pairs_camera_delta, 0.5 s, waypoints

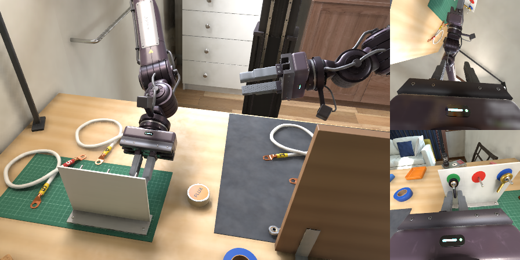R -115 111 611, -18 86 -48, -98 -14 12, 12. L 111 -99 658, -97 12 19, -22 -37 -90, 44. Camera 555, 2 -77 -63

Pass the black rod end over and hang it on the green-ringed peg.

R: position x=+9 y=-50 z=+26 rotation rx=+0.2 ry=+0.1 rz=-0.1 grip=+20 | L: position x=+0 y=+0 z=+0 rotation rx=+0.0 ry=-0.1 rz=-0.4
